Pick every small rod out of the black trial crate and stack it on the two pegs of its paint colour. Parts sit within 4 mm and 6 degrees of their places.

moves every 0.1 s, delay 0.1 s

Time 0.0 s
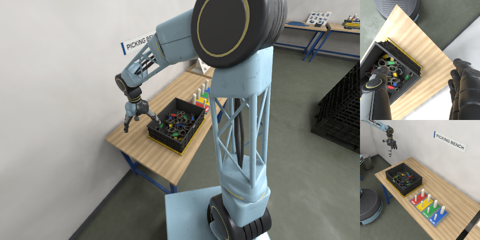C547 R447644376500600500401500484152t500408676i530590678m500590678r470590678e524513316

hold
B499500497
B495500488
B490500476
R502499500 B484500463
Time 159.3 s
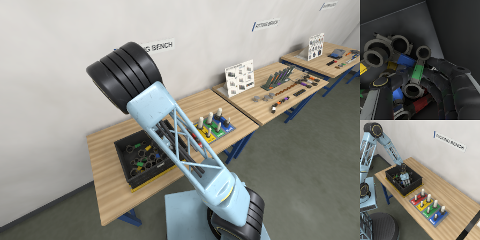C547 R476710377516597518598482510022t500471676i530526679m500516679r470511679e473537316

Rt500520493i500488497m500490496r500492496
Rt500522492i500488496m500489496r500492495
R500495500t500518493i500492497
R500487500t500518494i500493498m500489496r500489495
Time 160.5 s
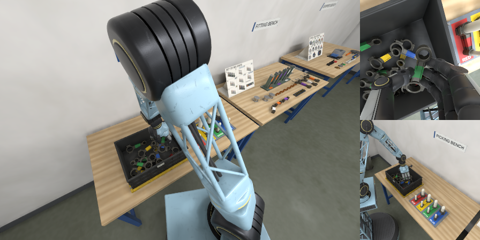C547 R473679376510599513599488511017t500475675i530520677m500515678r470511678e494519305

R498477500
R499489500
hold
R500500500499501500500
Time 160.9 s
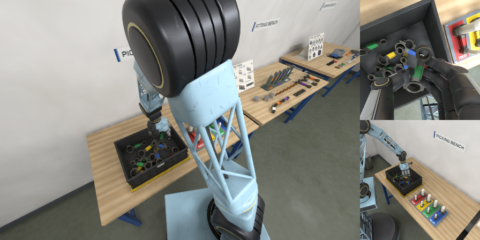C547 R473671376509599511599489512017t500475675i530520677m500515678r470511678e501515301

R500499500
hold
hold
R509499505499492500500
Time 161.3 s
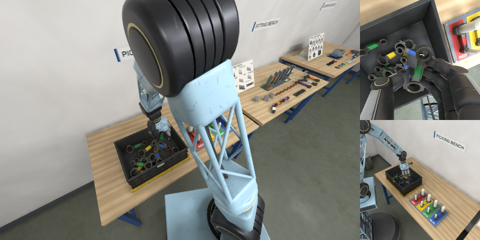C547 R473671376509599511599490511017t500475675i530520677m500515678r470511678e501515301

R520499511498484500500
R529499516497477500500
R532499517496474500500m500484493r500483492
R532499518496472500500
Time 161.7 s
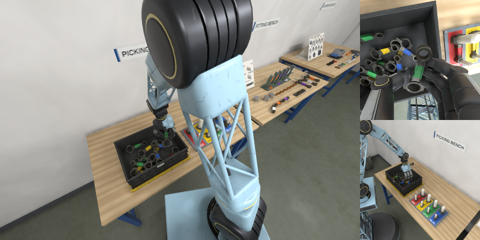C547 R481671380507599510593490535017t500475675i530520677m500515678r470511678e506514305

R533499519496470500500
R533499519496468499500
R533500518497466498500
R532500518498464498500
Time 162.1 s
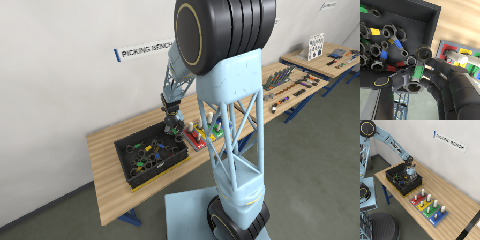C547 R494672388504600507569492572017t500475675i530520677m500515678r470511678e516514313

R532500518498462498500
R531500518498461498500
R531501517498460498500
R531500517499460497500
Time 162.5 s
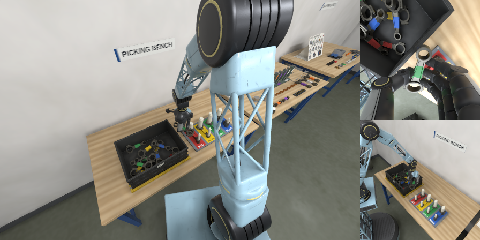C547 R507672395503600506522493597017t500475675i530520677m500515678r470511678e526514319

R531500517500460497500
R530500517500460497500
R531500517500460497500
R531500517500460497500
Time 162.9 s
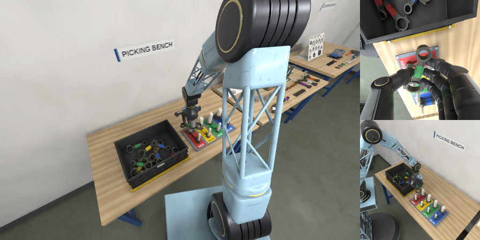C547 R519673403503600508465494594017t500475675i530520677m500515678r470511678e536515324

R531501517501460498500
R531501517501460498500i500494499m500483493
R531500517502460498500
R530500516502461498500
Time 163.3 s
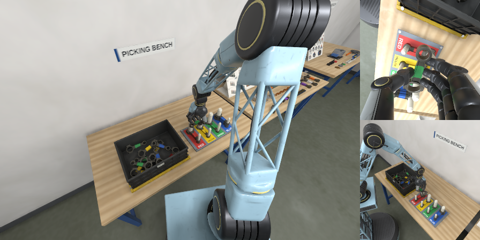C547 R532673410501600510420495559017t500475675i530520678m500515678r470511678e547517329

R529501515502462498500
R529501516502463498500
R529500516502463499500
R530501516502464499500
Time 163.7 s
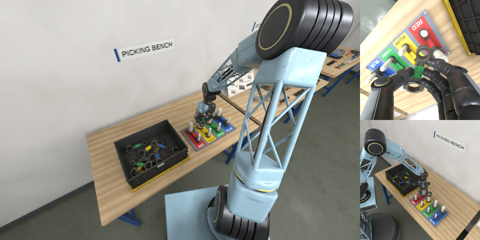C547 R544674417497599512400496509017t500475675i530520678m500515678r470511678e562519331

R531502517503464500500e548515505
R532504518503464500500e552519506
R539508521503463500500e557526509
R542512523502466500500e555531511
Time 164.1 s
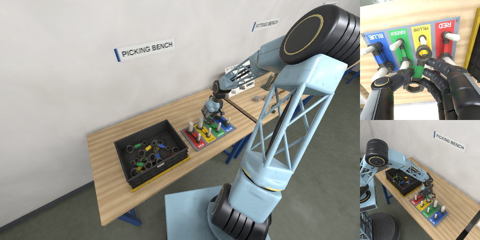C547 R556675424491599512409497458017t500475675i530520678m500515678r470511678e581525334

R537514521501475501500e544530512
R526511515501485500500
R512506507501494500500
R504501502
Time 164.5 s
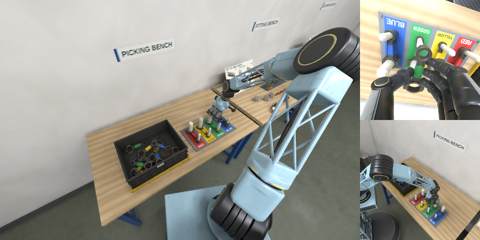C547 R569681432487599510427497431017t500475675i530520678m500515678r470511678e599537339

hold
hold
hold
R500499499500499500500
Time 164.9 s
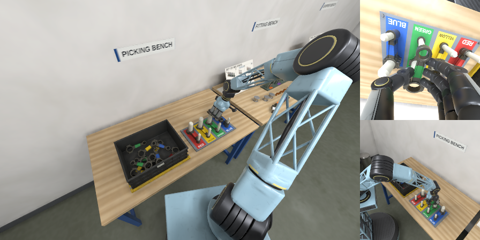C547 R570681432487599510427497432017t500475675i530520678m500515678r470511678e600537339

hold
R500503500502500499500
R501508500505500498500
R500512499504500498500
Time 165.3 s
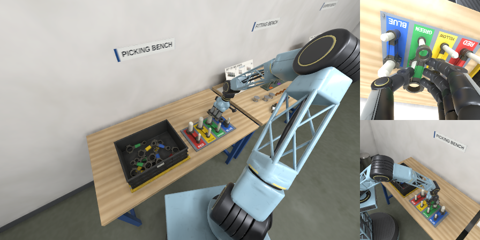C547 R570682432488599511428499431017t500475675i530520678m500515678r470511678e599537339

R500513499
R500516499
R500519500
R500524499
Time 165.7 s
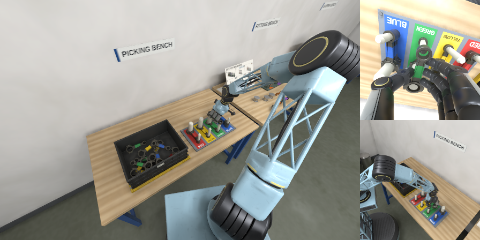C547 R570688432489598514428501431017t500475675i530520678m500515678r470511678e598539341

R500530500
R500533500
R500533500
R500527499
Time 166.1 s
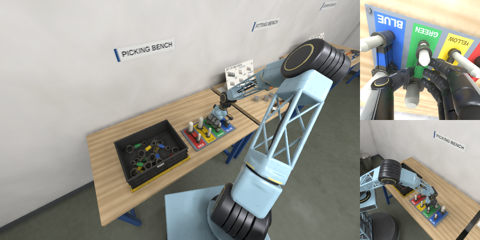C547 R571701432489598513427501431017t500475675i530520678m500515678r470511678e599545348

R500521500t500521492i500495498m500485493r500485493
R500511500t500509497i500498499m500494497r500494497
Rt500499500i500501500m500501500r500501500
R500500499
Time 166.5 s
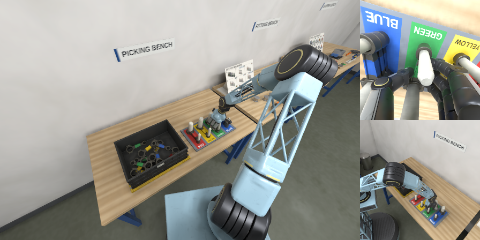C547 R571709432489598514428501431019t500474676i530520678m500515678r470511678e599550353

Ri500501500m500501500r500501500
Rt500500499i500501500m500501500
Rt500498500i500503500m500502500r500502500
Rt500494500i500507500m500507500r500507500
Rt500493500i500508500m500509500r500510500
Rt500495500i500504500m500508500r500511500
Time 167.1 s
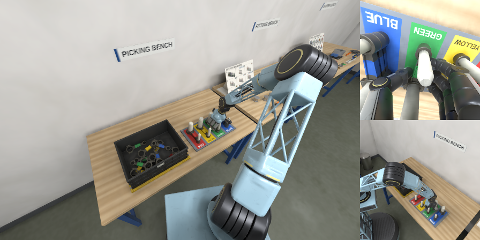C547 R571709432489598514427502431026t500470676i530524678m500519678r470515678e599550353

Rt500499500r500509500
Rt500502500i500499500r500505500
Rt500503500
Rt500503500
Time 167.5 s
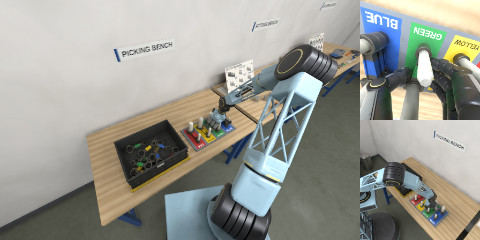C547 R571709432489598514428502431037t500466676i530528678m500527678r470526678e599550353

Rt500503500
R500499500
R500490500
R500478500
R500462499
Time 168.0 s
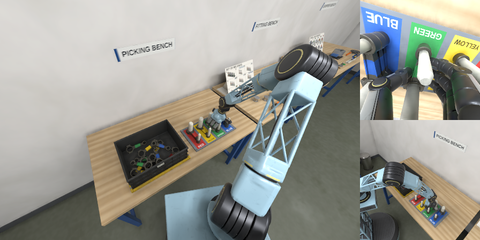C547 R570708432489598514428502431034t500470676i530527678m500527678r470527678e599549352

R500451500
R500444500
R499442499t500499500i500501500m500502499r500502499
R488447495499504501500t500495500i500505500m500505499r500505499
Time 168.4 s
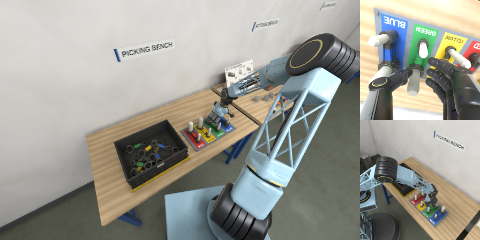C547 R571689432489598514428502431034t500470676i530527678m500527678r470527678e598539342

R474455489499509501500t500492500i500508500m500508500r500508500
R457472481499515501500t500490500i500511500m500511500r500511500
R447488475499519502500t500489500i500511500m500511500r500512500
R443498474499520502500t500491500i500508500m500509500r500509500
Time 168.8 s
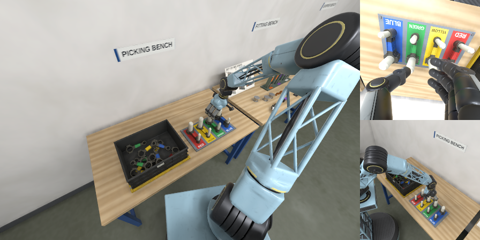C547 R561671428490598515420501440048t500464676i530535678m500534678r470534678e589527332

R445500475500520502500
R447500476500519502500
R451500477500518502500
R452500478499517502500
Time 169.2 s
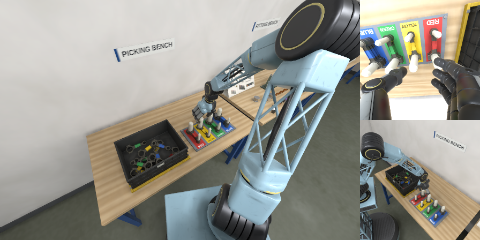C547 R539671417492598518406499466064t500455676i530542678m500543678r470543678e571519329

R453500478499516502500e471493494
R453499478500516502500e479495495
R454500479500516502500e483497497
R454500479500516501500e484498499
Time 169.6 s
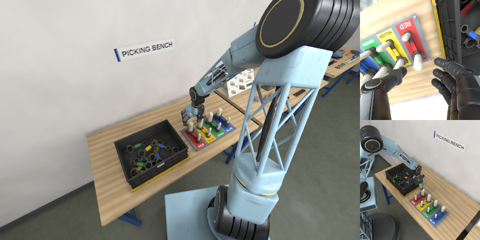C547 R519671408494598519401496489065t500455676i530542678m500543678r470543678e557516326

R453500479500517501500e485500501
R455500479501517502500e486500502
R456500479501516502500e484501503
R457500480500515502500e478500501
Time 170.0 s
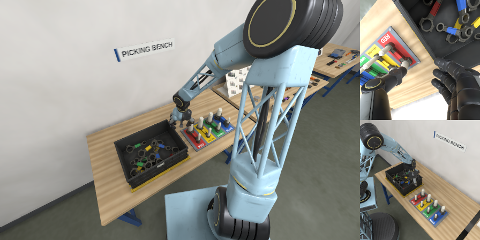C547 R501671399497598521401494513065t500455676i530542678m500543678r470543678e550515326

R457500481500515502500e472500498
R457500481501516502500e469500497
R456500480501516501500
R455500479501516501500
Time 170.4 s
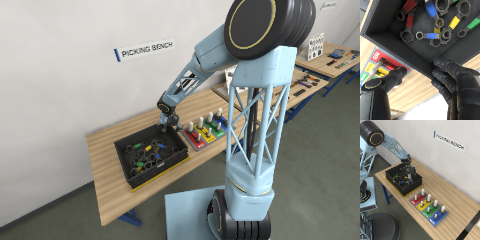C547 R483671391500598522406492534065t500455676i530542678m500543678r470543678e540515325

R454500478501516501500
R453500478501517502500
R452500478501517502500
R450502477501517501500
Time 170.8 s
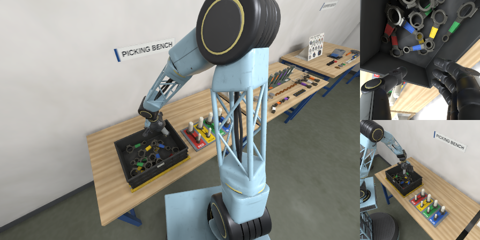C547 R464671382504597523417490556065t500455676i530542678m500543678r470543678e526516324

R449506477501516501500
R451511478501513501500
R461515482501509501500
R471514486501505500500e476513506
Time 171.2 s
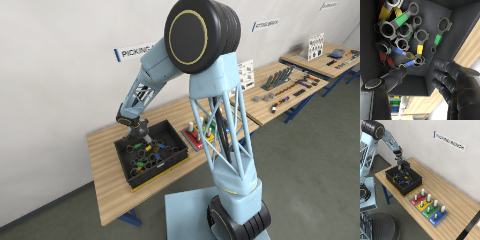C547 R444673373508597523432488573065t500455676i530542678m500543678r470543678e510521325

R485508493
hold
hold
hold
